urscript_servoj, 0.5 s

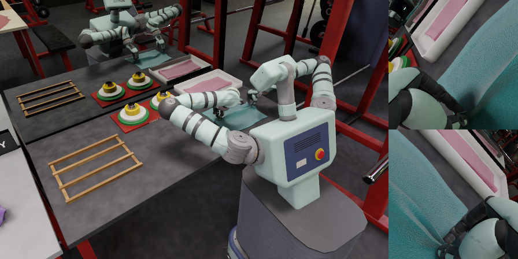R joints 118 75 -80 138 -142 96 -118, 495 -132 28, 0 0 -100, 100 6 0, 0, tips 13 30 103, 14 45 103, 6 38 53. L joints 118 62 -76 137 105 -114 142, 479 88 28, 0 0 -100, -100 -6 0, 0, tips 12 -32 103, 14 -44 104, 5 -38 53. Torso joints 74. Base. Camera -420 720 840, 68 -37 -63, -49 -87 -1
servoj([2.0600, 1.3084, -1.3970, 2.4166, -2.4829, 1.6783, -2.0609]) # right
rq_move(255) # right
set_thumb([0.013, 0.030, 0.103]) # right
set_index([0.014, 0.045, 0.103]) # right
set_middle([0.006, 0.038, 0.053]) # right
servoj([2.0532, 1.0783, -1.3233, 2.3851, 1.8412, -1.9878, 2.4846]) # left
rq_move(255) # left
set_thumb([0.012, -0.032, 0.103]) # left
set_index([0.014, -0.044, 0.104]) # left
set_middle([0.005, -0.038, 0.053]) # left
set_torso([0.074])
set_base([0.000, 0.000, 0.0000])

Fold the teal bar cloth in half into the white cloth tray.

servoj([2.2167, 1.3267, -1.2872, 2.2545, -2.2645, 1.7623, -2.2910]) # right
set_thumb([0.018, 0.065, 0.083]) # right
set_index([0.021, 0.014, 0.082]) # right
set_middle([0.005, 0.038, 0.053]) # right
servoj([2.2113, 1.1293, -1.2190, 2.2350, 2.0834, -2.0361, 2.3298]) # left
set_thumb([0.018, -0.066, 0.082]) # left
set_index([0.021, -0.014, 0.082]) # left
set_torso([0.073])
set_base([0.000, 0.000, -0.0001])
